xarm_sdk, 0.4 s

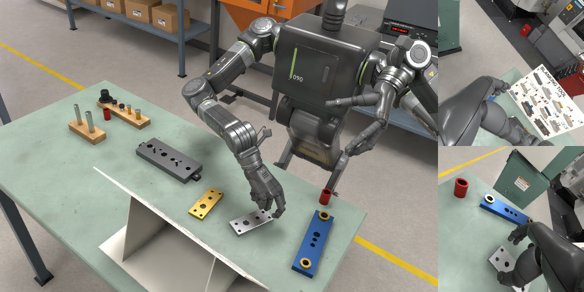R 451 95 56, 0 0 -100, 10 99 0, 64, tips 15 7 124, 24 86 126, 6 86 125, -10 40 66, -21 39 59. L 405 216 369, 57 -68 -47, -55 -73 40, 96, tips 15 12 123, 21 -106 124, 4 -106 125, -13 -107 122, -28 -104 102. Base. Camera 1087 369 816, -63 -45 -63, -61 79 5
right.set_servo_cartesian([451.5, 94.7, 55.6, -179.8, 0.2, 174.2])
right.set_gripper_position(563)
right.move_thumb(14.8, 7.3, 124.2)
right.move_index(23.7, 85.8, 125.5)
right.move_middle(6.1, 85.8, 125.4)
right.move_ring(-9.9, 40.2, 66.2)
right.move_little(-21.4, 39.0, 59.5)
left.set_servo_cartesian([405.3, 216.3, 369.4, 139.6, -52.1, -3.1])
left.set_gripper_position(850)
left.move_thumb(15.0, 12.0, 123.1)
left.move_index(21.1, -105.6, 124.2)
left.move_middle(4.0, -106.2, 125.3)
left.move_ring(-12.6, -106.9, 121.5)
left.move_little(-28.2, -104.4, 102.2)
base.move(0.0, 0.0, 0.0)

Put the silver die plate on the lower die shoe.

right.set_servo_cartesian([484.5, 82.2, 66.8, -179.9, 0.2, 159.3])
right.set_gripper_position(560)
right.move_thumb(15.0, 6.8, 124.3)
right.move_index(23.9, 86.2, 126.2)
right.move_middle(6.1, 86.3, 125.0)
right.move_ring(-10.2, 40.2, 66.7)
right.move_little(-21.5, 39.0, 59.9)
left.set_servo_cartesian([405.3, 215.9, 369.4, 139.6, -52.1, -3.1])
base.move(-0.1, -0.1, 0.0)
